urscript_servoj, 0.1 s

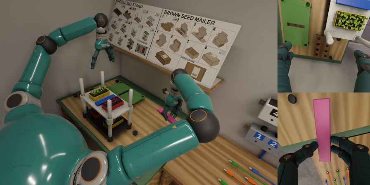R joints 146 72 -109 90 118 -86 61, 543 -241 193, -1 0 -100, 94 -33 -1, 23, tips 0 -20 145, 12 20 146, -12 21 147. L joints 145 67 -85 73 115 -112 40, 540 232 334, 0 1 -100, -100 1 0, 126, tips 0 75 145, 12 -74 146, -12 -74 146. Torso joints 374. Base. Camera -89 -455 768, 69 45 -57, 59 -80 8
servoj([2.5481, 1.2553, -1.8971, 1.5750, 2.0670, -1.5015, 1.0657]) # right
rq_move(208) # right
set_thumb([0.000, -0.020, 0.145]) # right
set_index([0.012, 0.020, 0.146]) # right
set_middle([-0.012, 0.021, 0.147]) # right
servoj([2.5358, 1.1618, -1.4866, 1.2706, 1.9996, -1.9493, 0.7046]) # left
rq_move(0) # left
set_thumb([0.000, 0.075, 0.145]) # left
set_index([0.012, -0.074, 0.146]) # left
set_middle([-0.012, -0.074, 0.146]) # left
set_torso([0.374])
set_base([0.000, 0.000, 0.0000])

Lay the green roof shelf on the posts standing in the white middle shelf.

rq_move(238) # right
set_thumb([0.000, -0.005, 0.139]) # right
set_index([0.012, 0.008, 0.142]) # right
set_middle([-0.012, 0.009, 0.143]) # right
set_middle([-0.012, -0.074, 0.147]) # left
set_base([0.003, 0.029, -0.0418])
